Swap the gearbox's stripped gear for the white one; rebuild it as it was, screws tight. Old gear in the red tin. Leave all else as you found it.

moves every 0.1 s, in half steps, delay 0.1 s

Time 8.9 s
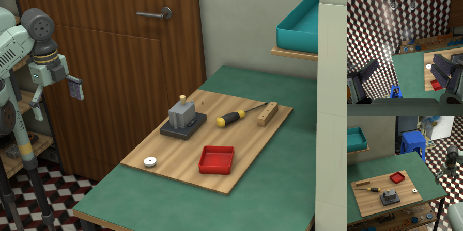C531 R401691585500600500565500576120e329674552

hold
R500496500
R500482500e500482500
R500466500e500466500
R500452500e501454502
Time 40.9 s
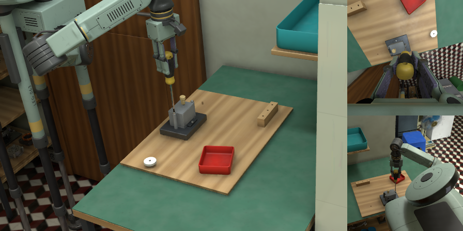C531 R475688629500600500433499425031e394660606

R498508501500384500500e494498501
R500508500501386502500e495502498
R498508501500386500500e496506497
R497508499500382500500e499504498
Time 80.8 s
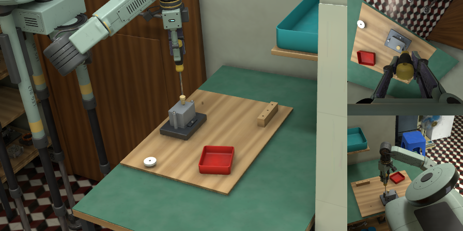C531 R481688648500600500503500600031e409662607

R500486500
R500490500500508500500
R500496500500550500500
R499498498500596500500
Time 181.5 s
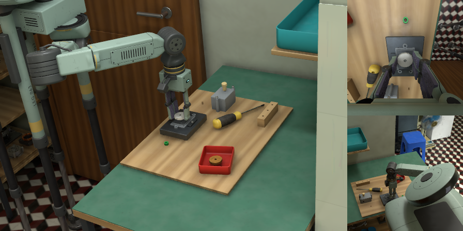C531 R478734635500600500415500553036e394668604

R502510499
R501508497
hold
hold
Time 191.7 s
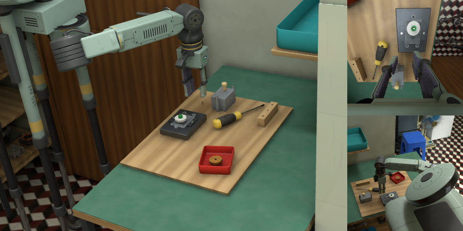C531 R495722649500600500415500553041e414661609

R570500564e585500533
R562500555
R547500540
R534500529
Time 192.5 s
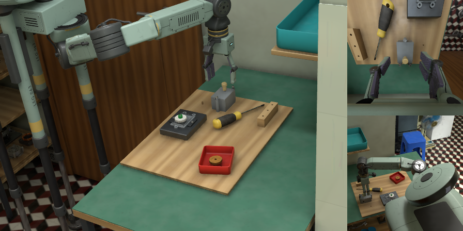C531 R514722666499600500415500553072e437661618

R500500500
hold
hold
R500516500
R500536500
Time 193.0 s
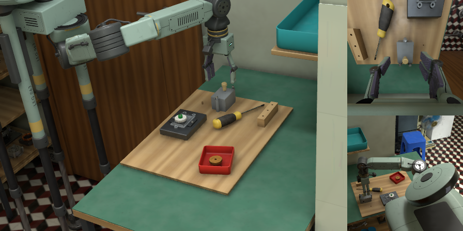C531 R514722666500600500415500553072e437661618

R501558502
R501568502
R500566500
R500552500
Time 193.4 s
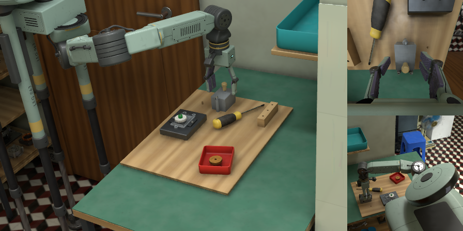C531 R514735666500600500415500553072e439665617

R498540501
R500528500
R500516500
hold
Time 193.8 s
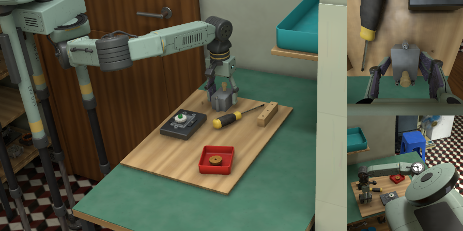C531 R514742666500600500415500553072e440669616

hold
R500498500500500500470
hold
hold
hold
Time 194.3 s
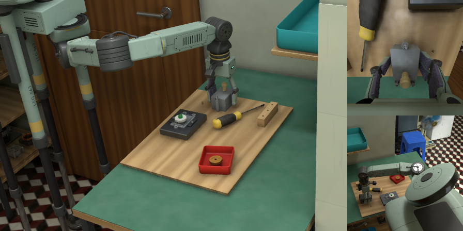C531 R514742666500600500415500553067e440669616

hold
hold
hold
hold
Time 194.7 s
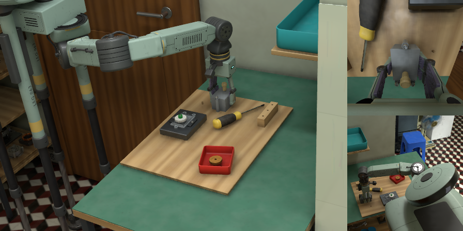C531 R514742666500600500415500553051e440669616

R500498500
R500488500
R500476500
R500470500
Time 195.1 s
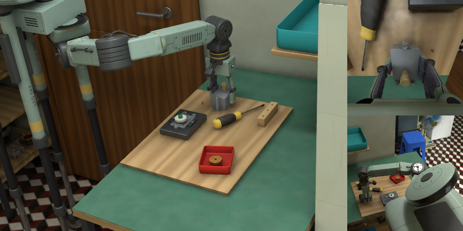C531 R514741666500600500415500553051e440669616

R500472500
R500482500
hold
hold
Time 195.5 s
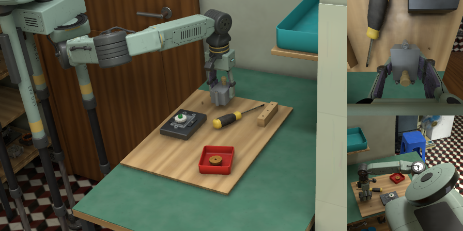C531 R514736666500600500415500553051e439666617

hold
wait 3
R500480500
R499460498
R493444492e483482498
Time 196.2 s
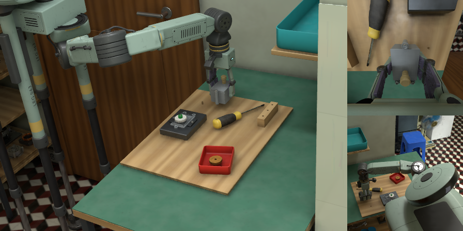C531 R514734666500600500415500553051e439666617

R481440483
R457458464
R435482445500500500500
R425498434
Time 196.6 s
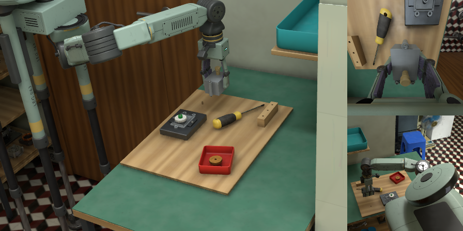C531 R508724661500600500415500553051e432661615

R421500432
R419500433e403508469
R422500433e406512474
R427502438
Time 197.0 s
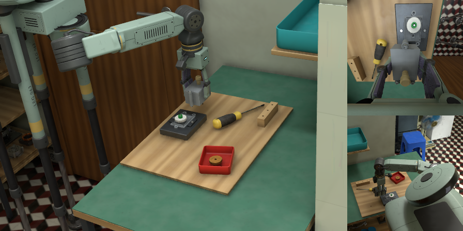C531 R491724647501600500415501553051e412661608

R438504445
R457510464
R479516482
R495514496
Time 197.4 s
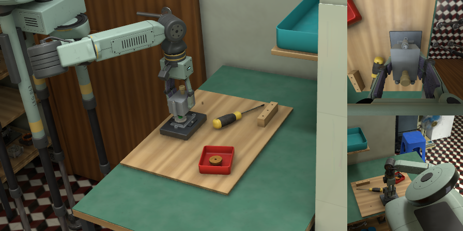C531 R480725637501600500415500553051e396664605

R499506498
hold
hold
R501500502500498500500
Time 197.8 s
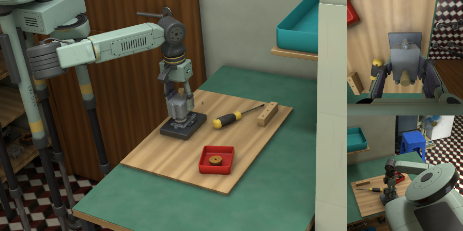C531 R480727637500600500415500553051e395664605

hold
R500500500
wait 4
R503502501
R503506501
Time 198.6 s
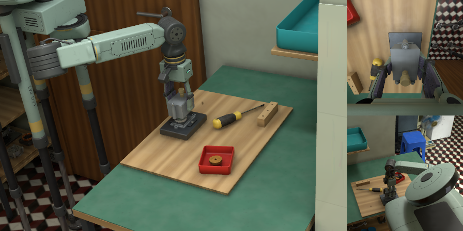C531 R480727637500600500415500552051e395664605

R500510500
R500510500
R500508500
R500508500500498500500
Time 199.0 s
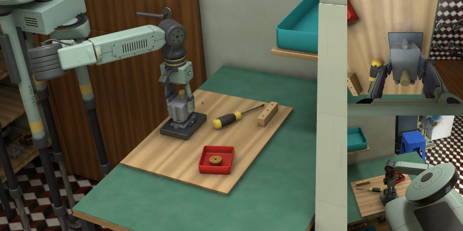C531 R480729637500600500415500552051e396665605

R498510501
R498510501
R500510500
R500510500
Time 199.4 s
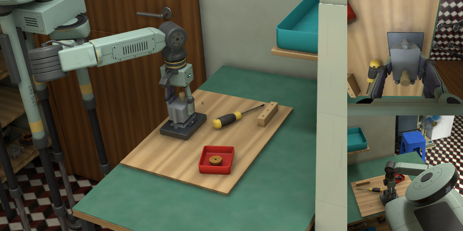C531 R480731637500600500414500551051e396666604

R500508500
R500508500
R500508500
R500510500
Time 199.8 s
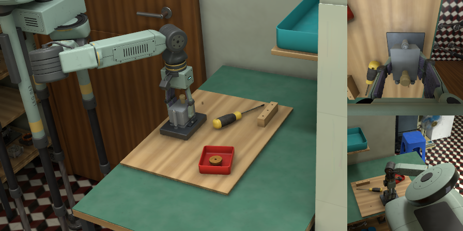C531 R480733637500600500414500551051e396667604

R500510500
R500508500
hold
hold
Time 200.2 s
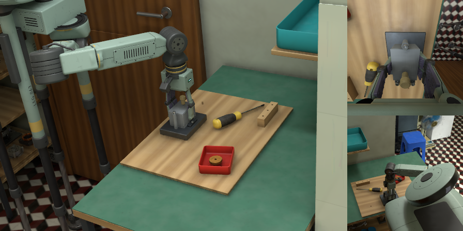C531 R480735637500600500414500552051e396668604

R501504497500500500521
hold
hold
hold
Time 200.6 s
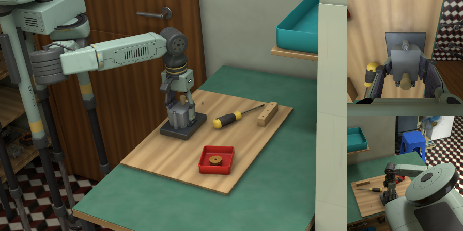C531 R480735637500600500414500552059e396668604

hold
hold
hold
hold
R501480502
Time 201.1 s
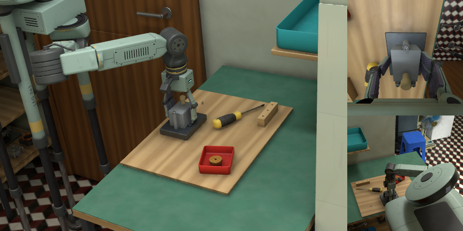C531 R480735637500600500414500552072e396668604

R501460502
R500436500e495478507
R504424500500502500500e501472511
R522426502500508500500e517468514
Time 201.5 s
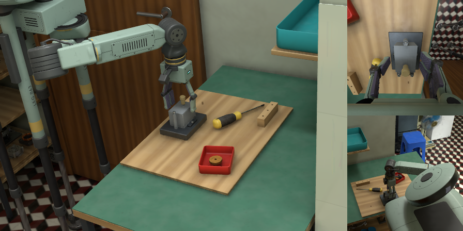C531 R480726637500600500414500552072e396665605

R541440505500514500500e538468515
R567462506500522500500e567482513
R588482506500528500480e591510507
R601496508500532500500e602520510
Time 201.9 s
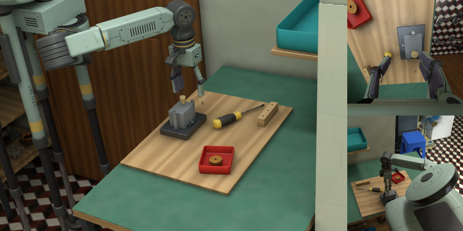C531 R490715638500600500421500562072e403659607

R602502507500532500500e598508521
R598504507499532498500e591500527
R589510508499530498500
R569528505499522498500
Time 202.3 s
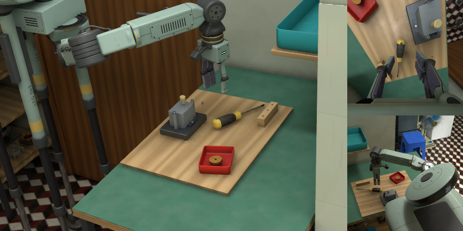C531 R511715640499600501437499578052e423661611

R549542502499516498500
R526544502
R510534501499504498500
R502520499
